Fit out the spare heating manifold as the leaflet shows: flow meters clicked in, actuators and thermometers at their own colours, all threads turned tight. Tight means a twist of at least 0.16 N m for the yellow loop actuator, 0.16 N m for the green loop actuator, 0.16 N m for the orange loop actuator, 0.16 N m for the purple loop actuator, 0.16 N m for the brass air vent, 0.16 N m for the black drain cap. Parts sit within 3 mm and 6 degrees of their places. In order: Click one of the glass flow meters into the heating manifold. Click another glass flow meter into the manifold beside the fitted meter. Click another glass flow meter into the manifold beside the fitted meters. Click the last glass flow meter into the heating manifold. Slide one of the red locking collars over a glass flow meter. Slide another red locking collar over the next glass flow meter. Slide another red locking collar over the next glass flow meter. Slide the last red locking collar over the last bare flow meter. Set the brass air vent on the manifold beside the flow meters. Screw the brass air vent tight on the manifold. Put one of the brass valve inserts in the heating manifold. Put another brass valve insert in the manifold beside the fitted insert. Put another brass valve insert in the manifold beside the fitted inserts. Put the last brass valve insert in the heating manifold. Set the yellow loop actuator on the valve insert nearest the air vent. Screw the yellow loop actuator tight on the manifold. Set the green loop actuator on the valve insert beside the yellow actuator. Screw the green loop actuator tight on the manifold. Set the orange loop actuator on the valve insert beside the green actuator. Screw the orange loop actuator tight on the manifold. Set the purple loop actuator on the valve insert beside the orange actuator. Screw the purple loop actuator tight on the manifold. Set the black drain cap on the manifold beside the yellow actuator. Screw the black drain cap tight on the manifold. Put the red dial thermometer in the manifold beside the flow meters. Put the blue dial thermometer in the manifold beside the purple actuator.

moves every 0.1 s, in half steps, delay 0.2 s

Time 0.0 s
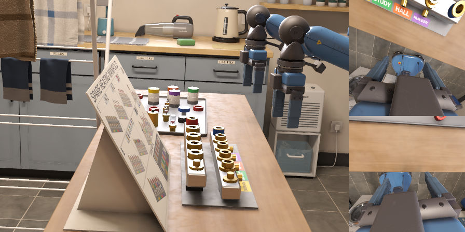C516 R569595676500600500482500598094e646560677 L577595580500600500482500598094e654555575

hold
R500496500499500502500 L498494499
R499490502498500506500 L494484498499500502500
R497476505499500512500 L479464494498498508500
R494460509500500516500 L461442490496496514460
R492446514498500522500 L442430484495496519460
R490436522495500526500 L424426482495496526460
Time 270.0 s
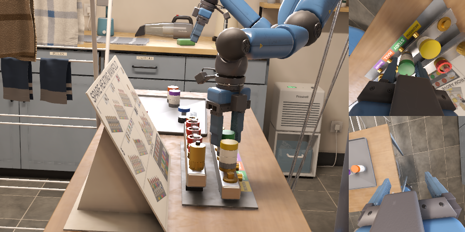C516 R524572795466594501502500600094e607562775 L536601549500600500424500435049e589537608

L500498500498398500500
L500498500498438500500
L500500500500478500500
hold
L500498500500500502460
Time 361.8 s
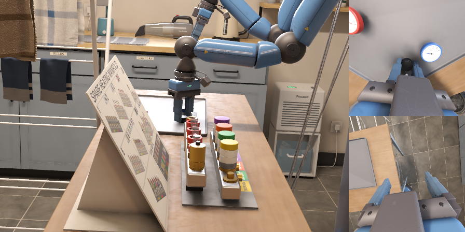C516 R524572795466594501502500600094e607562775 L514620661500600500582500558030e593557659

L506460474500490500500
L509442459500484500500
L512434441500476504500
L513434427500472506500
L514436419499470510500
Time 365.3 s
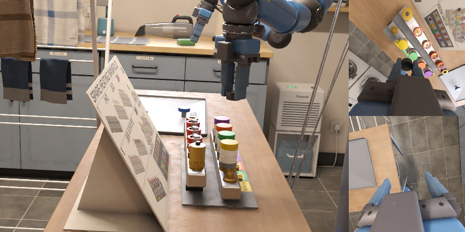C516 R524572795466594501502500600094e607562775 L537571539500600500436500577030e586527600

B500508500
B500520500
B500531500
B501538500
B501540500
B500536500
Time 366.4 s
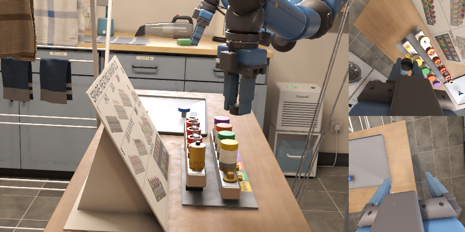C516 R523572769466594501502499600094e607562750 L536572513500600501436499577030e585527576

hold
hold
hold
hold
hold
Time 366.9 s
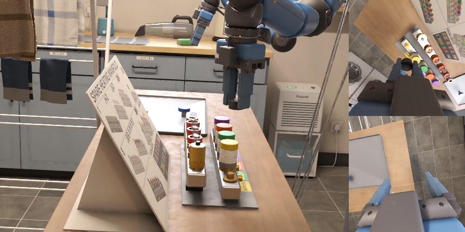C516 R524572772466594501502500600094e607562751 L536570516500600500436500577030e585527577

hold
hold
R500506498e500506500 L500506498e500506500
R500518496e500520500 L500522496e500520500
R500534498e500534500 L500538498e500534500
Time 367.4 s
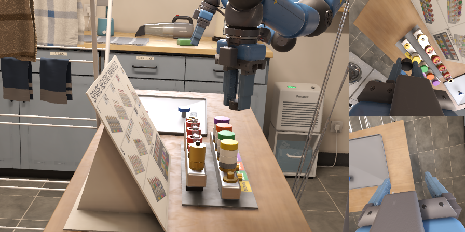C516 R524572772466594501502500600094e607562751 L536570516500600500436500577030e585527576

R500546500e504542498 L500548500e502542500
R500552502e506544498 L500550502e502544500
R500546502e502542498 L502544502e500542500
R500540502e500540500 L502540502e500540500
R500536500e500538500 L500536500e500538500
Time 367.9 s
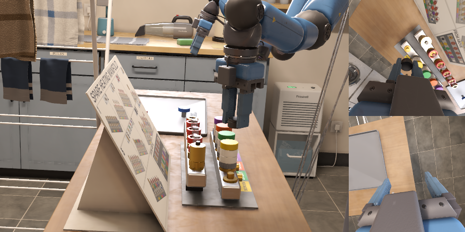C516 R524582771466594501502500600094e608571751 L536581515500600500436500577030e585536576

R502532498e498538500 L500532500e500538500
R500522498e492536501 L500522500e498534498
R500508500
hold
hold
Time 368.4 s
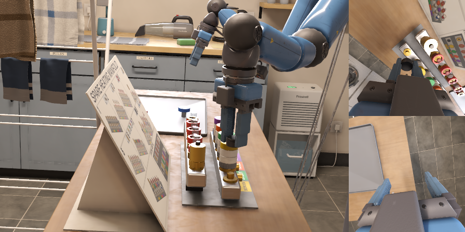C516 R524592771466594501502500600094e607581751 L536591515500600500436500577030e585547576

hold
hold
R500500500 L500504500
L500508500
L502516502
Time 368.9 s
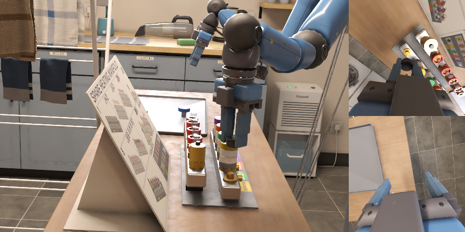C516 R524592771466594501502500600094e607581751 L536590515500600500436500577030e585547576

L502528502
L502538502
L500544502
L500540502
L500530500
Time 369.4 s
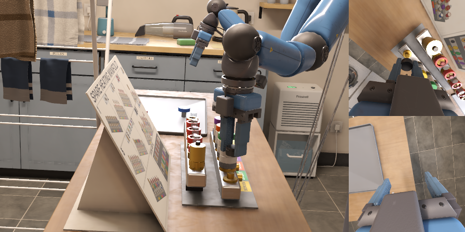C516 R524592771466594501502500600094e607581751 L537596516500600500436500577030e586548577

L500518500
L502508500
hold
hold
L500500500
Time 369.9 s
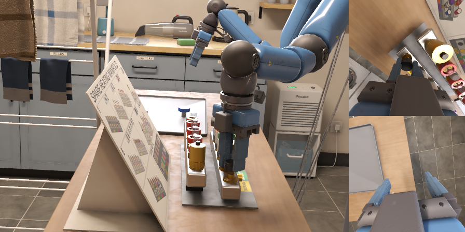C516 R524592771466594501502500600094e607581751 L536604516500600500436500577030e586550578

hold
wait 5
L498502500
L496506500
L498508500
L500508500
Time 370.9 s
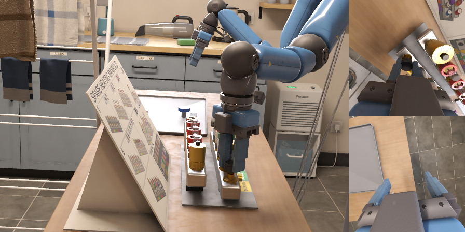C516 R524592771466594501502500600094e607581751 L536604516500600500436500577030e586549578

L500510500
L500510500
L500508500
L500506500
hold
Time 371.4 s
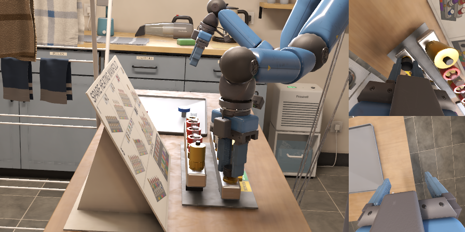C516 R524592771466594501502500600094e607581751 L536607516500600500436500577030e586549578

hold
hold
L500502502500546500500
L500502502500592500500
L500502502500608500500
L500502500500610500500
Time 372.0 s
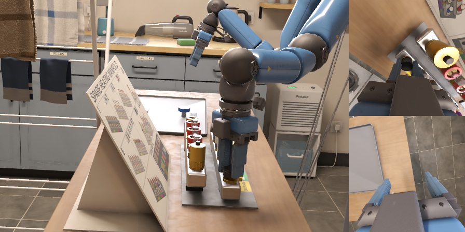C516 R524592771466594501502500600094e607581751 L536607515500600500447500585030e586549578

L500502500502610500500
L500502500502610500500
L500502500502610500500
L500502502502610500500
L500502500502610500500
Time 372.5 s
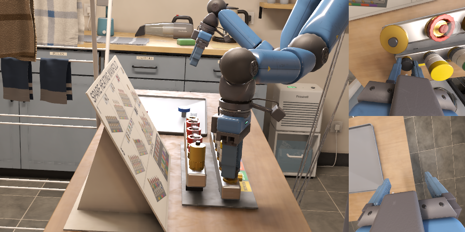C516 R524592771466594501502500600094e607581751 L536607516500600500546500589030e586549578

L500502500502610500500
L500502500502608500500
L500502500500600498500
L500500500500564498500
hold
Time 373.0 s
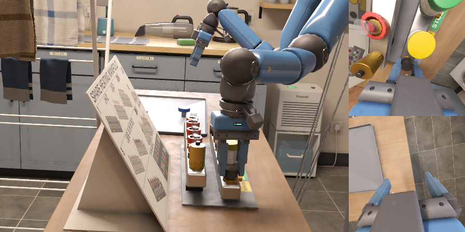C516 R524592771466594501502500600094e607581751 L536607516500600500600500505030e586550578

hold
L500500500500500500500
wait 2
L500500500500500498510
L500500500500500498509
hold
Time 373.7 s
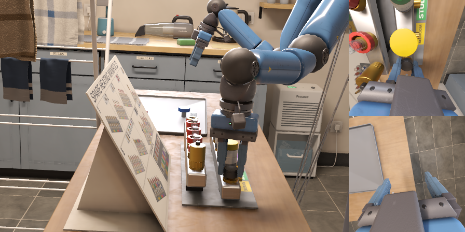C516 R524592771466594501502500600094e607581751 L536607516499600500597501477030e586550578

hold
L500500500500492500500
L500500500500456500500
L500500500500416500500
L500498500500398500500
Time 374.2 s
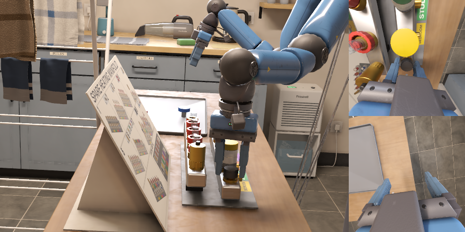C516 R524592771466594501502500600094e607581751 L536608516500600500598500479039e586549578

L500498500498394500500
L500498500498394500500
L500500500500394500500
L502500500500394500500
L502500500500394500500
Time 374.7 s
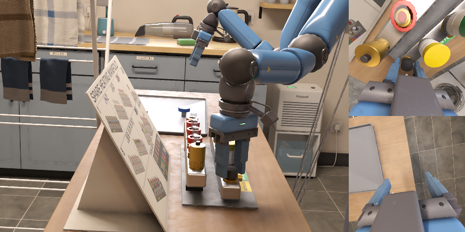C516 R524592771466594501502500600094e607581751 L536608516500600500576500565039e586550578

L500500500500394500500
L500500500500394500500
L500498500500394500500
L500498500500394500500
L500500500500394500500
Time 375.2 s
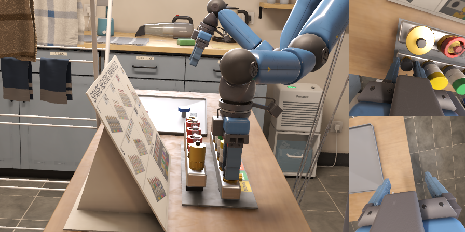C516 R524592771466594501502500600094e607581751 L536608516500600500485500599039e586549578

L502500500500394500500
L500498500500394500500
L500498500500394500500
L500500502500396500500
L500500502498396500500
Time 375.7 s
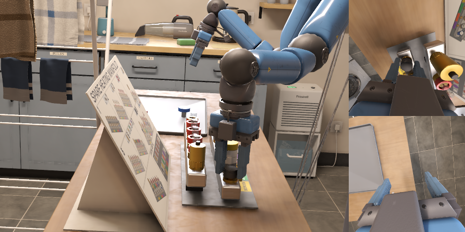C516 R524592771466594501502500600094e607581751 L536608516500600500408500540039e586549578

L500500500498394500500
L500500500500394500500
L502500500500394500500
L502498500500394500500
L500498500500394500500
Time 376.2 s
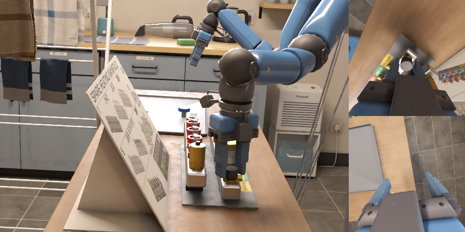C516 R524592771466594501502500600094e607581751 L536608516500600500417500444039e586549578

L500500500500394500500
L500500500498394500500
L500498500498394500500
L500498500500394500500
L502500500500402500500
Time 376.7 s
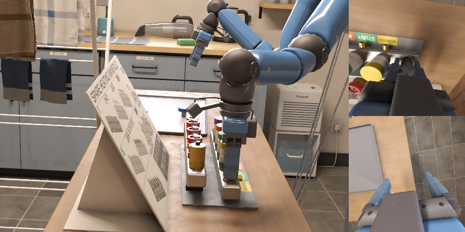C516 R524592771466594501502500600094e607581751 L536608516500600500503500400039e586549578

L500500500500440500500
L500500500500478500500
hold
L500500500500500500461
hold
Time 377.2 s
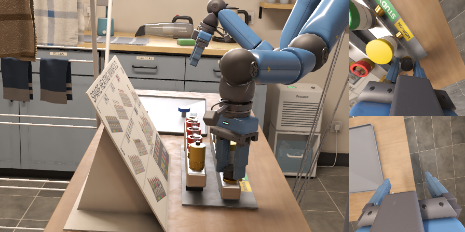C516 R524592771466594501502500600094e607581751 L536608516500600500565500424039e586549578

L500498500
hold
hold
hold
hold
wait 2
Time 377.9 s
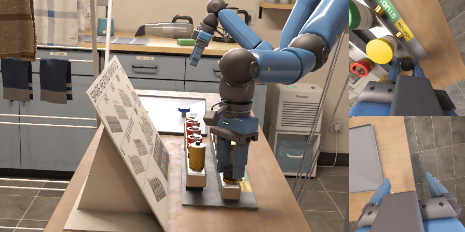C516 R524592771466594501502500600094e607581751 L536608515500600500565500424031e586549578

hold
L500500502500508500500
L500500502500548500500
L500500502500588500500
L500500502500606500500
L500500500500608500500
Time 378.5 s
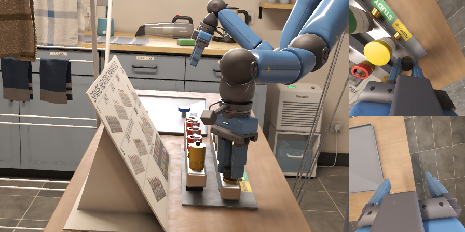C516 R524592771466594501502500600094e607581751 L536608515500600500553500415030e586549578

L500500500502610500500
L500500500502610500500
L500500500500608500500
L500498500502608500500
L500498500502610500500
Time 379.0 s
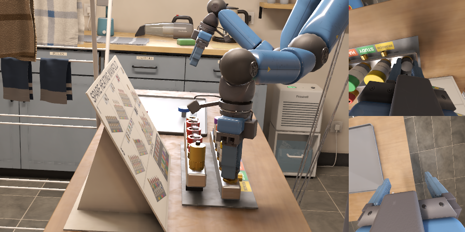C516 R524592771466594501502500600094e607581751 L536608516500600500455500411030e586549578

L500498500502610500500
L500498500502610500500
L500498500500610500500
L500498500500610500500
L500498500500610500500
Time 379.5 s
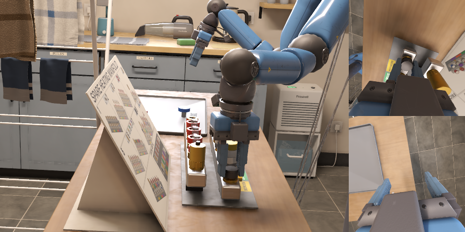C516 R524592771466594501502500600094e607581751 L536608516500600500400500494030e586550578

L500498500500610500500
L498498500500608500500
L498498500500608500500
L498498500500610500500
L500498500500610500500
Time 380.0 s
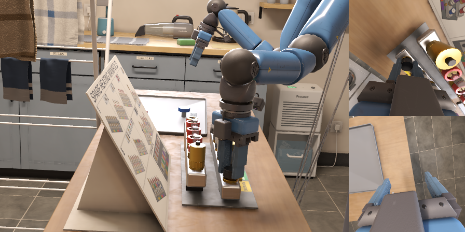C516 R524592771466594501502500600094e607581751 L536608516500600500444500583030e586550578

L500498500500610500500
L500498500500610500500
L498498502500610500500
L498498502500610500500
L500498502502610500500
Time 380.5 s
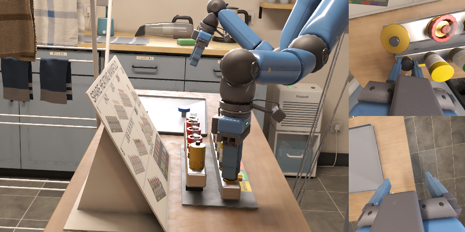C516 R524592771466594501502500600094e607581751 L536608515500600500544500590030e586550578

L500498502502610500500
L500498502500608500500
L500498502500608500500
L500498502500602500500
L500498502500564500500
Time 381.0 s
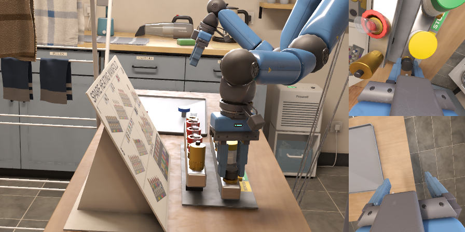C516 R524592771466594501502500600094e607581751 L536608515500600500600500507030e586550578

hold
L500498502500504500500
hold
hold
L500498502500498500510
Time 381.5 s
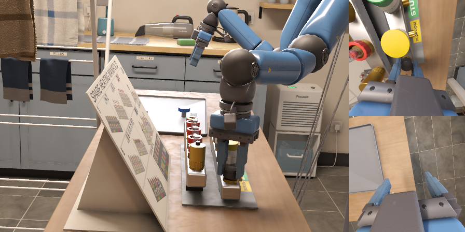C516 R524592771466594501502500600094e607581751 L536608515500600500591500459030e586550578

L500498502500500500509
hold
hold
hold
hold
L502500500500492498500
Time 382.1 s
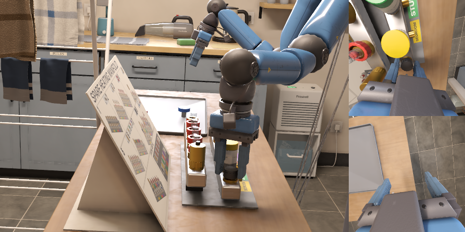C516 R524592771466594501502500600094e607581751 L536608516500600500591500459039e586550578

L502500498500452500500
L500498498500412500500
L500498500500394500500
L500498502500392500500
L500500500500390500500
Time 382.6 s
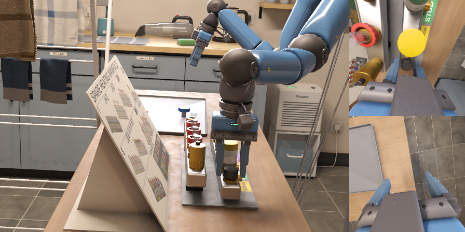C516 R524592771466594501502500600094e607581751 L536608516500600500600500503039e586549578

L500500500500390500500
L500500500500390500500
L500500500500390500500
L502498500500392498500
L502498500500392498500
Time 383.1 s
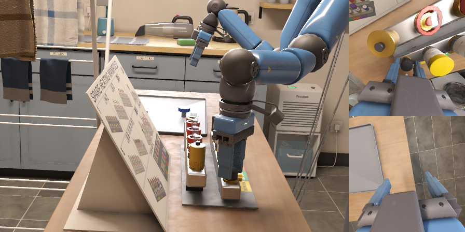C516 R524592771466594501502500600094e607581751 L536608516500600500547500588039e586549578

L500498500498390500500
L500500500498390500500
L500500500500390500500
L500500500500392500500
L500498500500392500500
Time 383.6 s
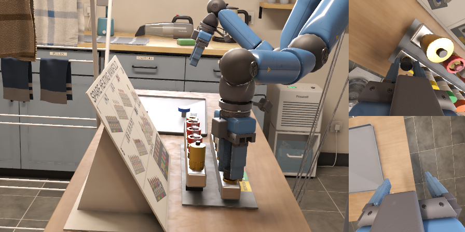C516 R524592771466594501502500600094e607581751 L536608516500600500448500585039e586550578

L500498500500390500500
L500498500500390500500
L500500500498390500500
L500500500498392500500
L500500500500392500500
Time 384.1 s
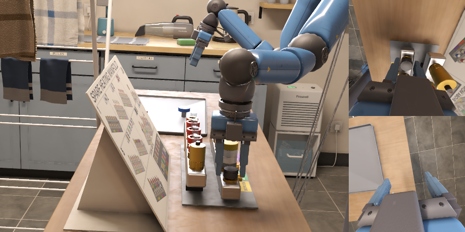C516 R524592771466594501502500600094e607581751 L536608516500600500400500498039e586549578

L502498500500390500500
L502498500500390500500
L500500500498390500500
L500500500498390500500
L500500500500392500500
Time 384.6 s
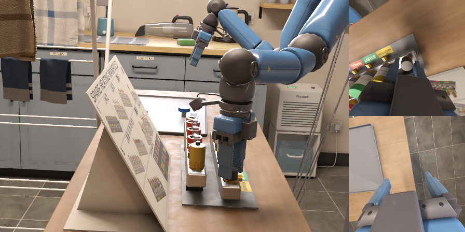C516 R524592771466594501502500600094e607581751 L536608516500600501451501413039e586549578

L500500500500392500500
L500498500498390500500
L500498500498398500500
L500500500500438500500
L500500500500478500500
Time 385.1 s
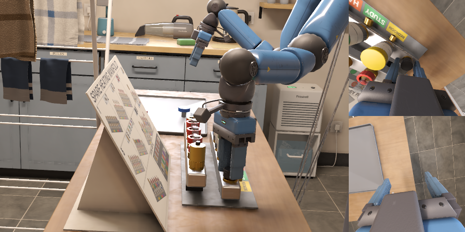C516 R524592771466594501502500600094e607581751 L536608516500600500550500414039e586549578

hold
L502498500500500500461
hold
L500500500
hold
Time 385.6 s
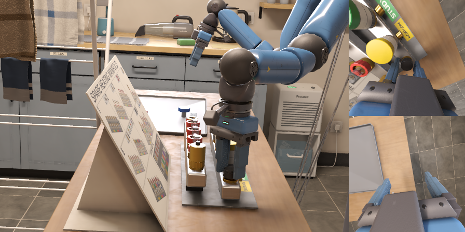C516 R524592771466594501502500600094e607581751 L536608516500600500565500424039e586549578

hold
hold
L500500502500508500500
L500500502500546500500
L500500502500588500500
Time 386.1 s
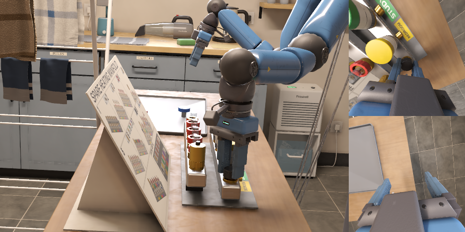C516 R524592771466594501502500600094e607581751 L536608515500600500565500424031e586549578

L500500500502606500500
L500500500502610500500
L500500500500610500500
L500500502502610500500
L500500502502608500500
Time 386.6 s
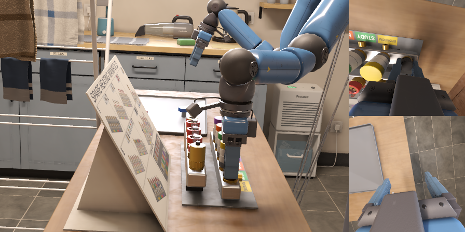C516 R524592771466594501502500600094e607581751 L536608516500600500484500401031e586549578

L500498500502608500500
L500498500502610500500
L500498500502610500500
L500498500502610500500
L500498500502610498500
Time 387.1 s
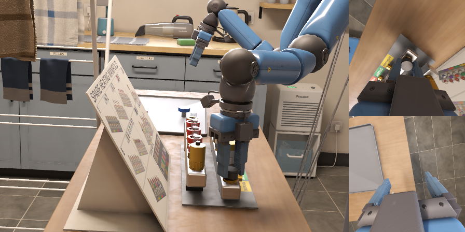C516 R524592771466594501502500600094e607582751 L536608516500600500407500464031e586550578

L500498500500610498500
L500498500500608500500
L500498500500608500500
L500498500500610500500
L498498500500610500500
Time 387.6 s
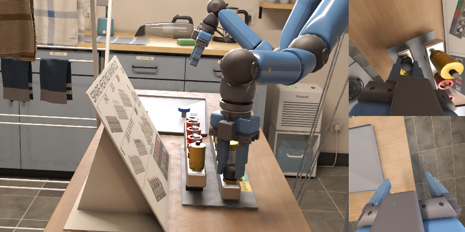C516 R524592771466594501502500600094e607581751 L536608516500600500421500562031e586550578

L498498500500610500500
L500498500500610500500
L500498500500610500500
L500498500500610500500
L500498502500610500500
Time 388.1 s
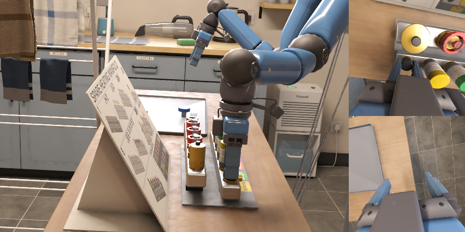C516 R524592771466594501502500600094e607581751 L536608516500600500514500599031e586550578

L500498502500608500500
L500498502500608500500
L500498502500610500500
L500498502500610500500
L500498502502610500500
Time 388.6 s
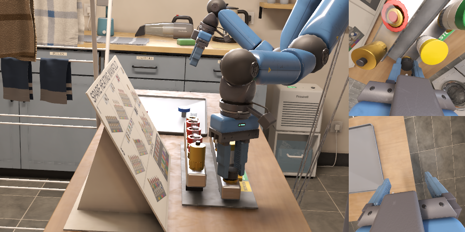C516 R524592771466594501502500600094e607581751 L536608515500600500593500538031e586550578

L500498502502602500500
L500498502500564500500
hold
hold
hold
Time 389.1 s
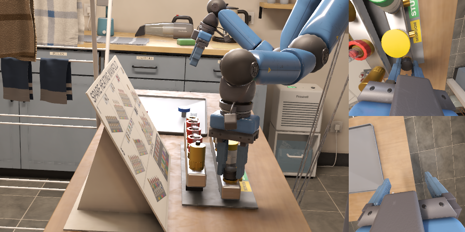C516 R524592771466594501502500600094e607581751 L536608515500600500591500460031e586550578

L500498502500500500510
L500498502500500500509
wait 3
L500498500
L502498500500474500500
L502500498500430500500
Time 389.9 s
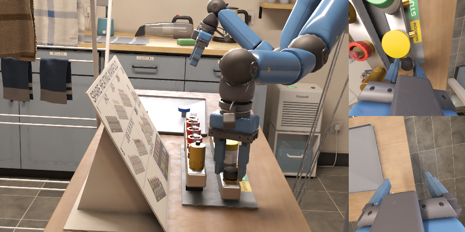C516 R524592771466594501502500600094e607581751 L536608516500600500591500459040e586550578

L500500498500402500500
L500500500500392500500
L500500502500390500500
L500498500500390500500
L500498500500390500500
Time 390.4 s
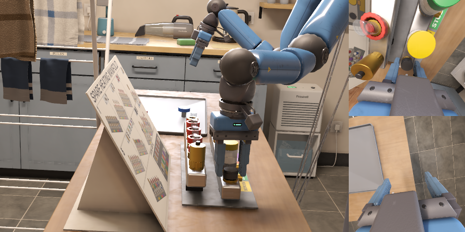C516 R524592771466594501502500600094e607581751 L536608516500600500597500524040e586549578

L502500500500392500500
L502500500500392498500
L500500500500390498500
L500498500500390500500
L500498500498390500500
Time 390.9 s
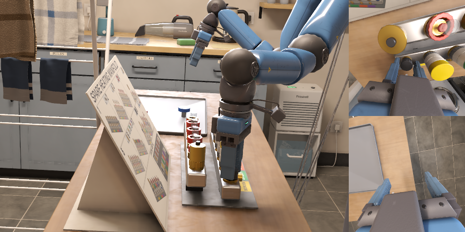C516 R524592771466594501502500600094e607581751 L536608516500600500529500596040e586549578

L500498500498390500500
L500500500500392500500
L502500500500392500500
L500500500500390500500
L500500500500390500500
